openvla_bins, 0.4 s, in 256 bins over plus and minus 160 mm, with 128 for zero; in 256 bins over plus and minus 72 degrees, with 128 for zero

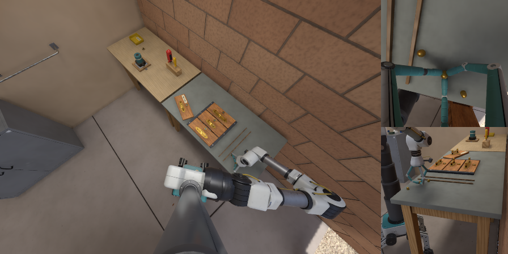R 383 312 1091, 1 37 93, 51 80 -32, 12, tips 0 -12 167, 10 6 167, -11 7 167. Base. Camera 1125, -1 -36 -93

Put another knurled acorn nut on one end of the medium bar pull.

73 72 131 127 102 63 0 128 128 128 128 128 128 128 128 128 128 128 128
